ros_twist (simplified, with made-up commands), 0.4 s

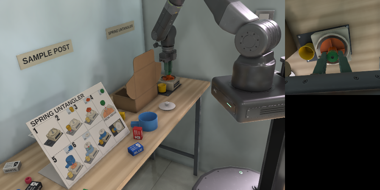R 285 -463 843, 0 0 -100, -72 -70 0, 26. Base. Camera 556 774 1321, -8 -89 -44, -99 12 -7

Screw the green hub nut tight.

twist: {linear: {x: -0.002, y: 0.000, z: 0.000}, angular: {x: 0.00, y: 0.00, z: 0.09}}
gripper: {position: 0.041}
cmd_vel: {linear: {x: 0.000, y: 0.000}, angular: {z: 0.000}}
